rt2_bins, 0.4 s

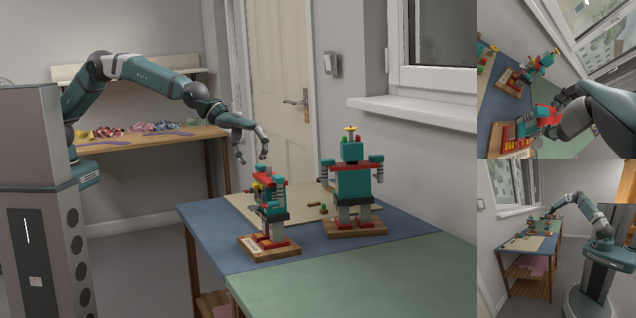R -119 -749 237, -20 -25 -95, -6 -96 26, 40, tips 15 19 124, 24 74 125, 7 75 126. Base. Camera -1484 -1189 557, 92 32 -22, 31 -95 -8

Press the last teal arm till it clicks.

0 126 130 125 147 94 99 148 128 128 128 128 128 128 128 128 128 128 128 128
